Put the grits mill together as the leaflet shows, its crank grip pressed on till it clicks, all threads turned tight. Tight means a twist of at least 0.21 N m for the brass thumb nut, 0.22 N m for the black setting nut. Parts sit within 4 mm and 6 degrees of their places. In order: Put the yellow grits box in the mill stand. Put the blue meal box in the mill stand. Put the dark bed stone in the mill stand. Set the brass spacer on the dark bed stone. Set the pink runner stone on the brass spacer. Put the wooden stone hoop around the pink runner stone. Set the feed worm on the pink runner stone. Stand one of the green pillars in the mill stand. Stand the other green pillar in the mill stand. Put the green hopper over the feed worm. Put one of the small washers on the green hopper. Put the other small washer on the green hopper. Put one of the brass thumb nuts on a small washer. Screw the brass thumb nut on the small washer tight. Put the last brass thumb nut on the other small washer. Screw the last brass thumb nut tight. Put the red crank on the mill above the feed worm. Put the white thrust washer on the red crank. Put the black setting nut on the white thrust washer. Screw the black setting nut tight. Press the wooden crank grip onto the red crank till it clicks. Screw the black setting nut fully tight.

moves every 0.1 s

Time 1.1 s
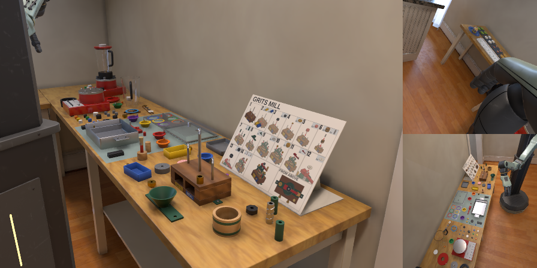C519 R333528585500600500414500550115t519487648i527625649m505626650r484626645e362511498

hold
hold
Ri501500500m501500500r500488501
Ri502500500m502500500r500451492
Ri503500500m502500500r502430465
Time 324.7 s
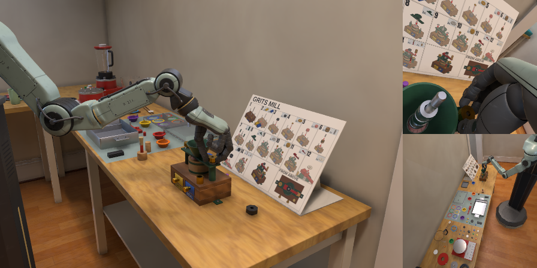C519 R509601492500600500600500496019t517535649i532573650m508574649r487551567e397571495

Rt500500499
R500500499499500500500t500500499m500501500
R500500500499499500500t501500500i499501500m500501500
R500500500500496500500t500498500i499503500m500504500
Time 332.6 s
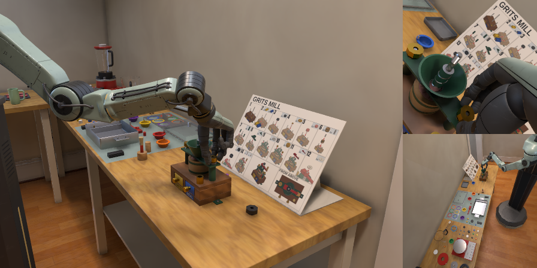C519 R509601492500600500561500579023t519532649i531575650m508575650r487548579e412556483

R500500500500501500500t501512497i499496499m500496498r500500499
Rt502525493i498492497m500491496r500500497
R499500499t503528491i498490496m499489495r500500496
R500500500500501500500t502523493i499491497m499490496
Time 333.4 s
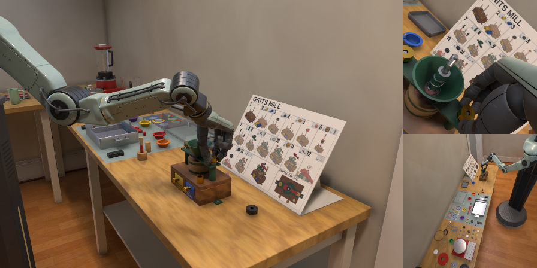C519 R509601492500600500574500567018t517537648i531574650m508574650r487548572e408560484

R501500500500514500500r500501497
R501500500500514500500t506528490i497487495m499487494r500501497
R501500500499514500500t508531489i496487495m499485493r500501497
R501500500499514500500
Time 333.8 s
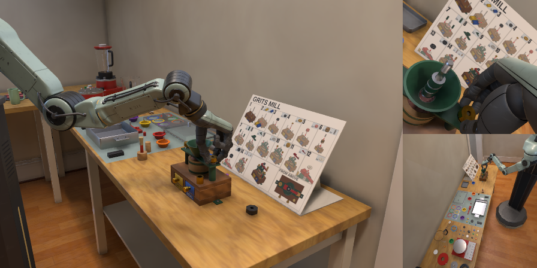C519 R509601492500600500586500551017t514537648i531572649m508573649r487550569e404564487

R501499499500514500500t510531489r500502499
R501499499500514499500t512530489
R501499499499514499500
R501499498499515500500t515530489r499500499
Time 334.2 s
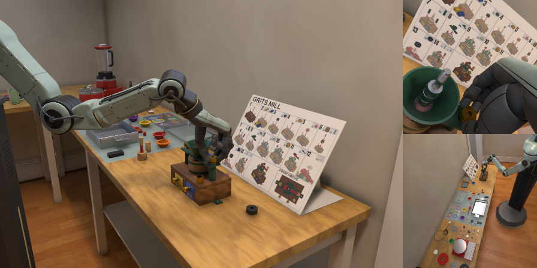C519 R509601492500600500595500533016t511538648i531571649m508574650r487552568e400568490

R502499498500515500500
R502499497500515500500t517530489
R502499497500515500500
R502499497499515500500t518531489m499483493
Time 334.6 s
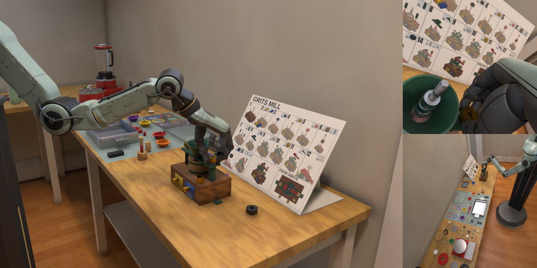C519 R509601493500600501599500513016t511538648i531571649m508575650r486551567e398570492

R501499497499516500500
R501499497499515500500t520531488
R501499496500511500500
hold
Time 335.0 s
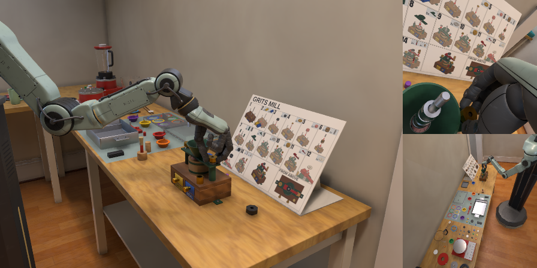C519 R509601493500600500600500497016t512538648i531570649m508575650r486551567e397571495

Rt521531488i497489496m499482492
hold
Rt522532488
hold
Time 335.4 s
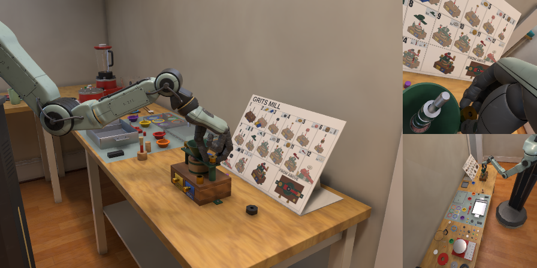C519 R509601493500600500600500497016t513538648i531571649m508575650r486551567e397571495

R500500499500500500500t522532487i497488495
hold
hold
hold
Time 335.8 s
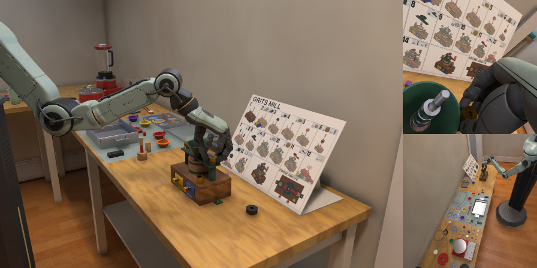C519 R509601493500600500600500499016t514538648i532571649m507575650r486551567e397571495

R500500500500500500500
hold
hold
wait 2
R501500499500503500500t511516496i498493498m500490496
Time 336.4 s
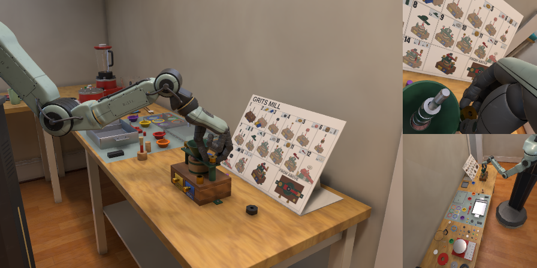C519 R509601493500600500600500501016t515538648i532571649m507575650r486551567e397571495

R502499497500505500500t501500500i500500501m500499500
R502499497499506500500t501500500i500501500m500501500
Rt501500500
R500500498t501501500i499500499m500501500
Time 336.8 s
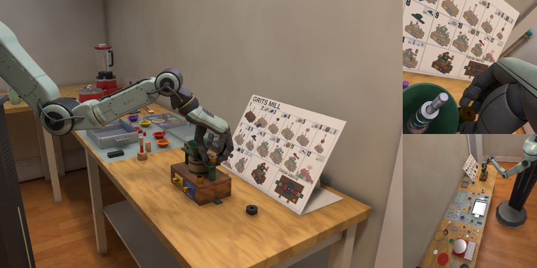C519 R509601492500600500600500495021t514534648i532573650m508576650r486551567e397571495

Rt501501499i500501499m500502500
Rt501497499i500504500m500505500r500500501
R500500500t503493500i499509500m500508500r500498506
Rt505492500i499511500r501497508
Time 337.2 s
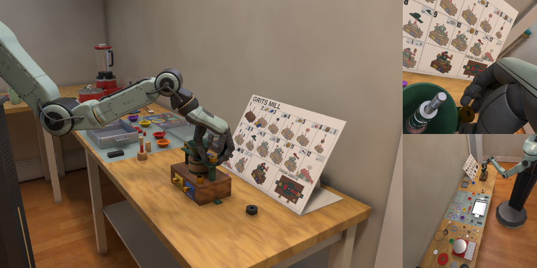C519 R509601492500600499600500495030t515531648i532578649m508581650r486551569e397571495

Rt504496501i499507501r501497508
Rr500499506
Rr500500504
hold
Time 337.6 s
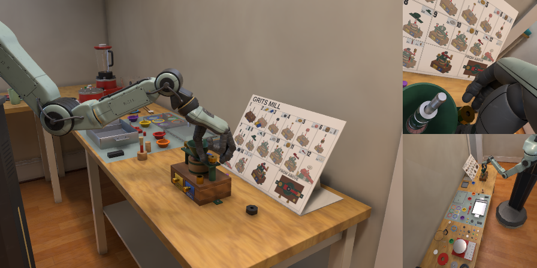C519 R509601492500600499600500495039t519527649i531585650m508585650r486548578e397571495

Rr500500502
R500494500r500500501
R500483500
R500469500501499500500t500502500i500498500m501499500
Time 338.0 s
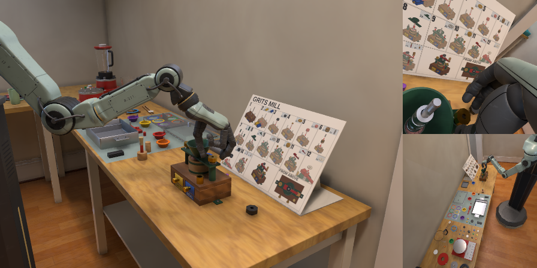C519 R509596492500600500600500495039t519527649i531585650m508585650r486548580e398570495

R500458500501496501500
R497454504501494501500
R493455512501493501500
R487468524501493502500
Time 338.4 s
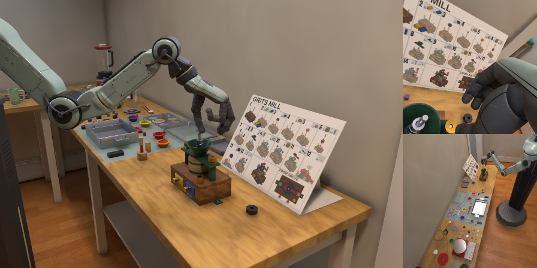C519 R507577495500600501600500504036t519529649i531583650m509584650r486548580e404565494

R481488537501493502500
R476505544501493502500
R475512546501494502500
R475512545501494501500
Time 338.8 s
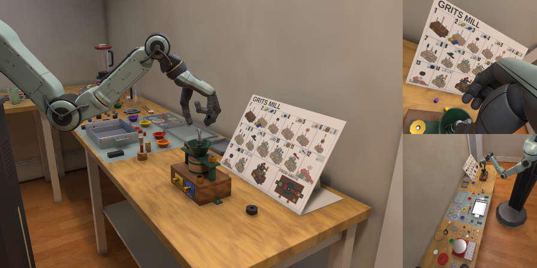C519 R497579514498600502599502513036t519529649i531583650m509584650r486548580e399569501

R475512544501494501500
R475513544501494502500
R476513544501494502500
R476512545501494501500
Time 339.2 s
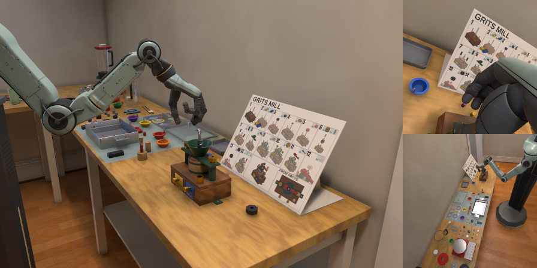C519 R486584533496600502597503522036t519529649i531583650m509584650r486548580e391575508

R475512545501494501500
R475512544501494501500
R476512544502494501500
R476512544502494501500
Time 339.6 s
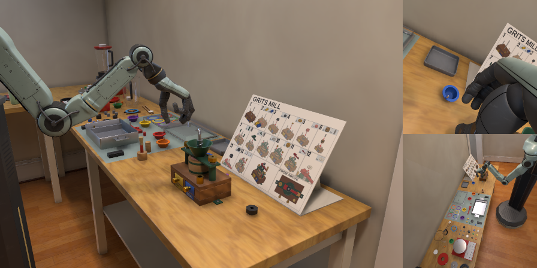C519 R475589553495600503595504531036t519529649i531583650m509584650r486548580e383578514

R475513544501494502500
R476512544501494501500
R476512544501494501500
R475512544501494501500
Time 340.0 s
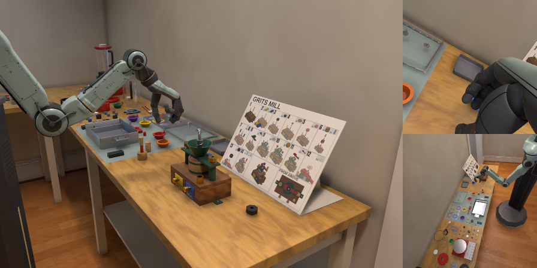C519 R463595572493600503592505540036t519529649i531583650m509584650r486548580e377580520

R475512545501494501500
R476512544502494501500
R476512544502494501500
R475512544501494501500
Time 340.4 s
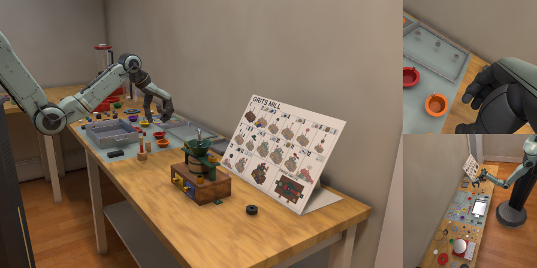C519 R452600592491600504588506548036t519529649i531583650m509584650r486548580e372581525

R475511544501494501500
R476512544502494501500
R476512544502494501500
R476511544501494501500
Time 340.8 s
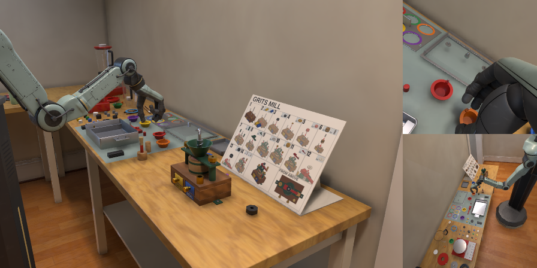C519 R441606611489599504583507556036t519529649i531583650m509584650r486548580e369580531

R476511545501494501500
R475512544502494501500
R475512544502495501500
R476511544502495500500
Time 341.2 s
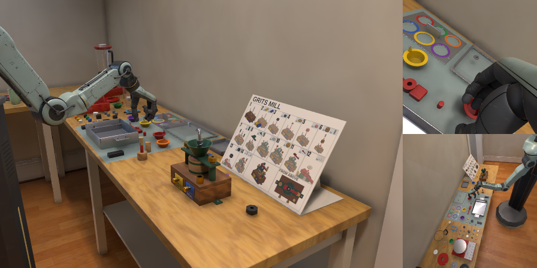C519 R430611631487599504578507563036t519529649i531583650m509584650r486548580e367578539

R477511543501494500500
R479510540501495501500
R481509534502496501500
R485507526502496500500
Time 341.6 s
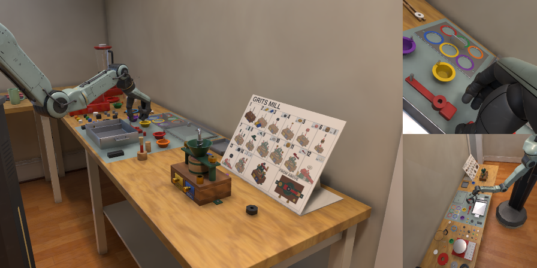C519 R421616647486599504572508568036t519529649i531583650m509584650r486548580e366574548

R490505519501497500500
R494502512
R498501505
R500500501
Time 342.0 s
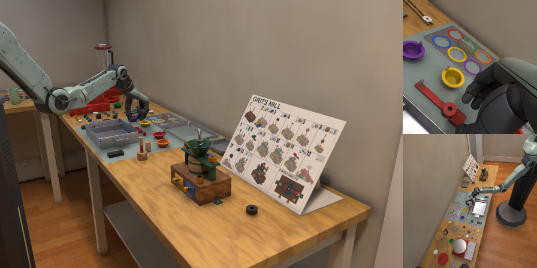C519 R418617651486599504571507570036t519529649i531583650m509584650r486548580e366572551

hold
hold
hold
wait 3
R501502503502500498500
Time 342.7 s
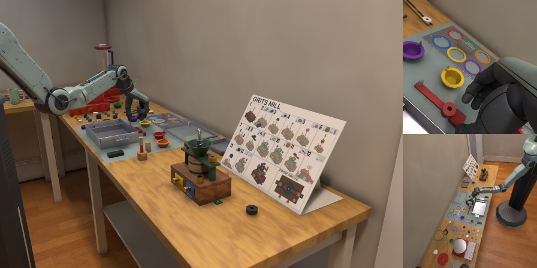C519 R419617651486599504571507570036t519529649i531583650m509584650r486548580e366572551

R503505508505499495500
R503509513507499492500
R503511516508500490500
R504512516509500489500
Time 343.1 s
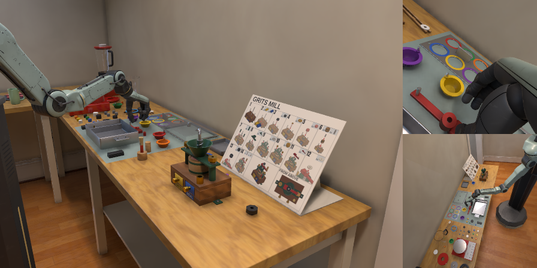C519 R420620657496599513571493571036t519529649i531583650m509584650r486548580e364574550

R504511515509499490500
R502512512507499492500
R502512509505500494500
R501512504503500496500
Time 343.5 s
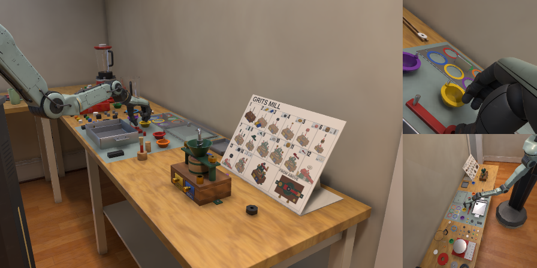C519 R422625663508597523568478570036t519529649i531583650m509584650r486548580e361575549

R500511501
R501507499
R504506498
R507505498t500498500
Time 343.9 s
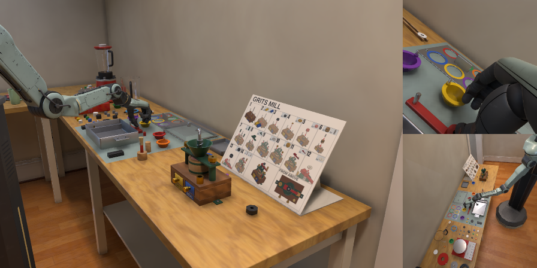C519 R423627663509596525568476570034t520530649i531583650m509584650r486548580e361575549

R509505496
R510506495t498498500
R510505495
R508505495t496497501
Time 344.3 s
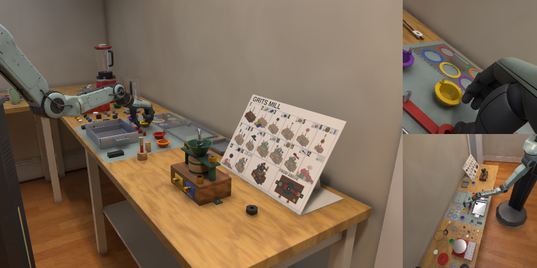C519 R427627662509596525568476569034t522531648i531583650m509584650r486548580e363575549

R507504496t496496501
R503496498499500500500t498498500
R500493497497500501500t498498500i500501500m500501500
R496492495493499502500t500498500i500503500m500502500
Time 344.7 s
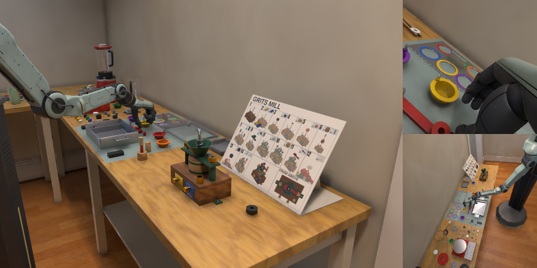C519 R428626660508597522568478570037t518527649i531583650m509584650r486548580e364575548

R494494492490498504500
R493496492488498505500t501499500
R494498492488498504500
R495498494491498503500
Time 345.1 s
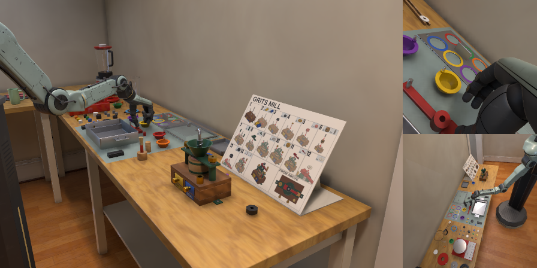C519 R425625656502600506567494574041t519526649i531586650m509586650r486548580e365572552

R496498495493499503500
hold
hold
hold
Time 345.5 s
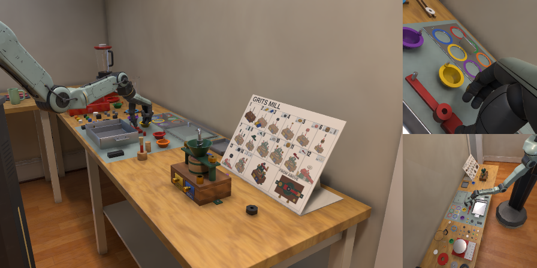C519 R424624655500600500566500575041t519526649i531586650m509586650r486548580e366571553

hold
R500501504503500499500
R499501508507501497500
R497502512511502496500
R497502514513502495500
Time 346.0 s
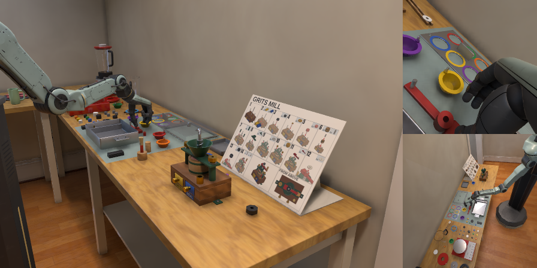C519 R424625658503599510567491574041t519526649i531586650m509586650r486548580e364572552

R497501513512502495500
R498502511510501496500
R499506507506501498500
R499510503503501499500
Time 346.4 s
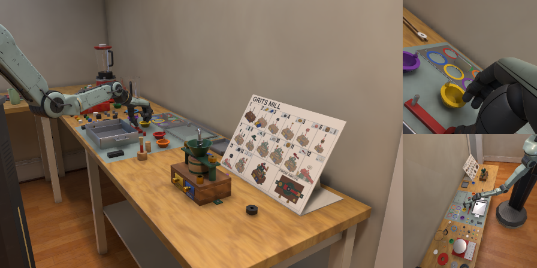C519 R423626664509597523568477570041t519526649i531586650m509586650r486548580e362574549

R500509501
R500509500
R500510500
Rt501499500
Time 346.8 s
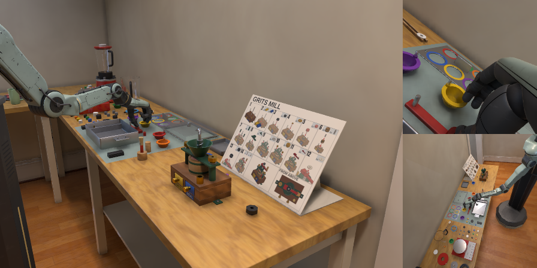C519 R423626664509596525568476569040t518527648i531586650m509586650r486548580e362574550

hold
Rt502499501
R500508500
R500502500
R500496500t502497501i500501500m500502500
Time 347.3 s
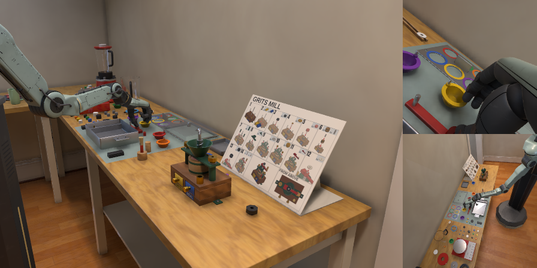C519 R423626664509597524568476569040t519527649i531586650m509586650r486548580e362574550

R500492500500502500500t502492501i500505500m500505500
R500491500499506501500t500491500i500508500m500508500
R499495500497510503500t499490499i500510499m500510499
R499499500495513504500t499490499i500510499m500511499
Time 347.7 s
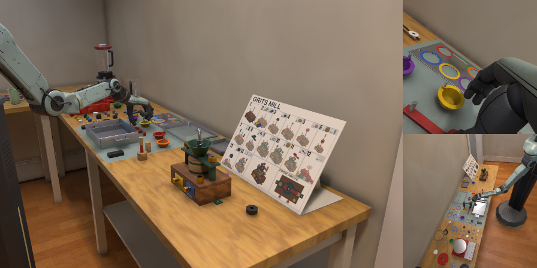C519 R423624664508598520576481562061t520516649i531596650m509596650r486548580e361574551

R501501500494516504500t499492500i500509500m500509500
R501502500494517504500t500495500
R499501500494517504500
R499501500494517504500
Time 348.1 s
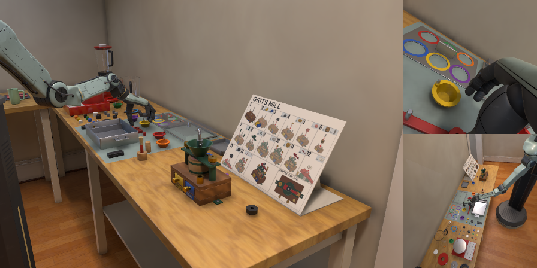C519 R423625663506599510590491542074t520510649i531603650m509603650r486548580e361568560

R500502500494516504500
R501502500494515504500
R500502500495512504500
R500502500497509503500
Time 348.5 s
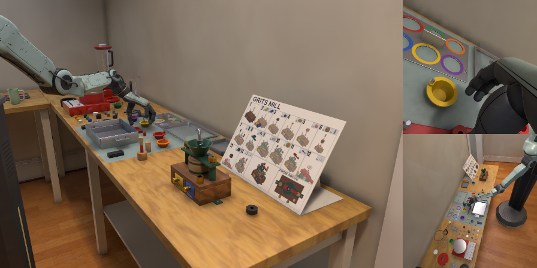C519 R423626663501600502597499523074t520510649i531603650m509603650r486548580e363558570

R500507499498506501500
R500511500499503500500
R499513500
R500511500
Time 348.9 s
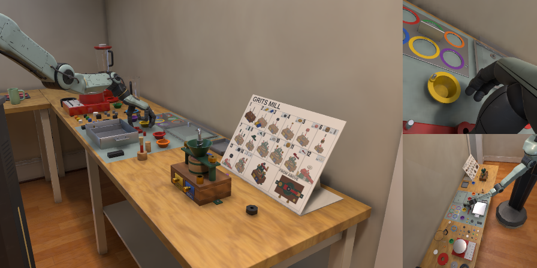C519 R423631663500600500598500518074t520510649i531603650m509603650r486548580e364554574

R502507499
R504502499
R506500499
R508500498
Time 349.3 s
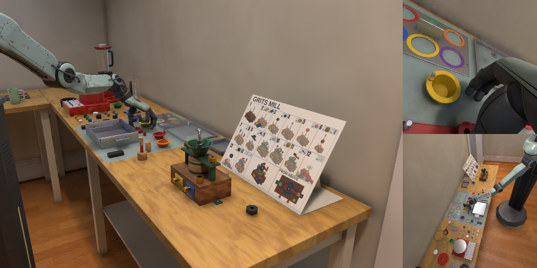C519 R424632662500600500598500518076t520508649i531603650m509603650r486548580e365553575

R509500497
R509500497t499502500
R509500497
R508500497t499503500
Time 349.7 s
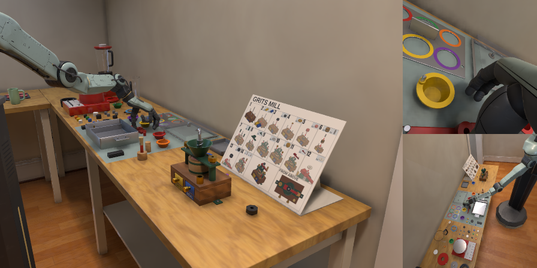C519 R428632661500600500598500518076t520508649i531603650m509603650r486548580e367552574

R507500498
R504499499t499502500i500499500m500498500
R501493499t500501500i500495500m500495500
R498488500i500492500m500491500
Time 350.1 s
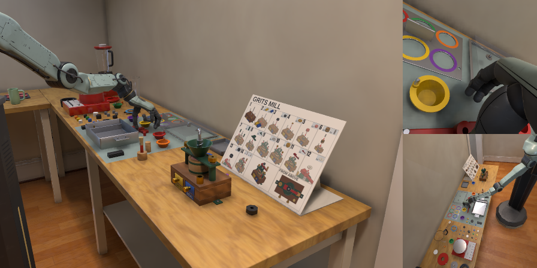C519 R430630660500600500598499518072t519509649i531600650m509600650r486548580e368553574

R496487500500497500500i500490500m500490500
R495489499500494500500i500489500m500489500
R496494497499491500500i500495500m500494500
R497497497500487500500i500495500m500495500
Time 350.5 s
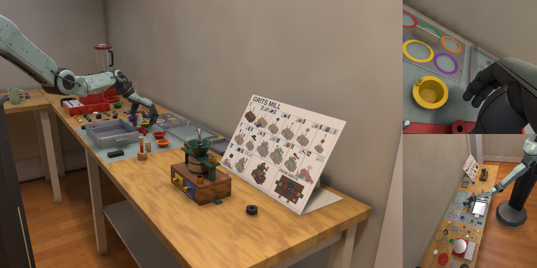C519 R428626660501600500596499529060t520509649i531589650m509588650r486548580e366558569

R497499496500484500500t500506500m499498499
R496499495500483501500t501516499i499493499m499494498r500501497
R496498495500483501500t500503500i500499500m500499500r500501500
R496498495500482500500t500501500m500501501r500500501
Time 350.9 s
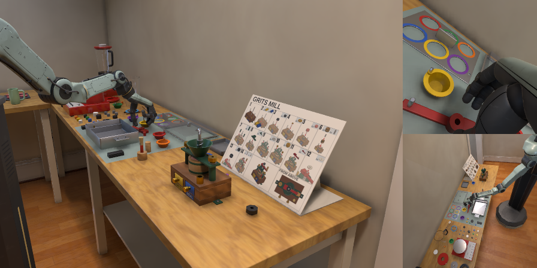C519 R426625658500600500585500553048t520518648i531585650m508584649r486549579e366565562

R497499495500483500500t499501500
R497499495500484500500t500506500m500501500
R497499496501485500500t500506500
R497499496500488501500t500506500
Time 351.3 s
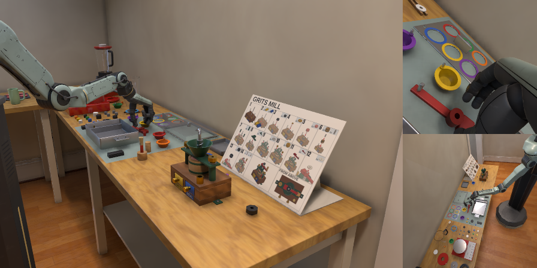C519 R425625656501600500570499572044t520523648i531586650m508586650r486548580e366569556

R498499497500491501500t500507499i500497499m500497499r500500499
R498499499500494500500t501517497i499491498m500492498r500500497
R499500499500497500500t500501500i500501500m500501500r500500501
Ri500504501r500500501
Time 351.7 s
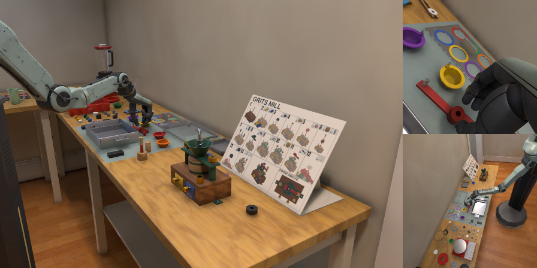C519 R424624655500600500564500577032t520532647i530583649m508583649r487548579e366570554

hold
hold
R500503504500498501500
R501506506500495501500
